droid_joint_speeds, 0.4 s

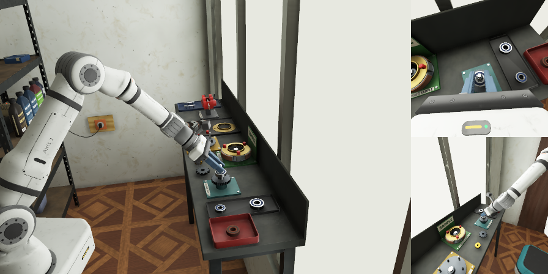R joints -53 37 100 -72 37 -68, 547 437 89, 70 -1 -71, -2 -100 0, 21. Torso joints 504. Camera 635 -608 700, -11 90 -43, 99 10 -5

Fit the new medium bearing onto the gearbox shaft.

[0.00, 0.00, -0.01, 0.01, 0.00, -0.01, 0.56, 0.001]
